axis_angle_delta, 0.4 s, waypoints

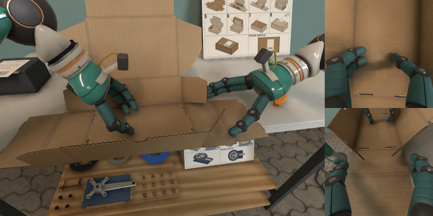R 458 -189 812, 0 84 -54, 100 0 0, 126, tips 0 -73 146, 12 72 147, -12 72 147. L 467 28 803, 6 -46 -88, -100 1 -7, 52, tips 0 35 146, 12 -34 147, -12 -33 147. Base. Head -8 39. Camera 191 -11 1045, 77 -11 -63, -14 -99 0

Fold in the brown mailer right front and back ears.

right position: 0.1 1.9 0.0; rotation: -0.08 0.92 -0.37 0.2; gripper: 9.8; thumb: 0.0 1.6 0.0; index: 0.0 -1.4 0.0; middle: 0.0 -1.5 0.0
left position: 0.0 -0.3 -1.5; rotation: 0.26 -0.40 0.88 1.0; gripper: 5.1; thumb: 0.0 -0.3 0.1; index: 0.0 0.0 0.0; middle: 0.0 -0.3 0.1
base: 0.0 0.0 0.0
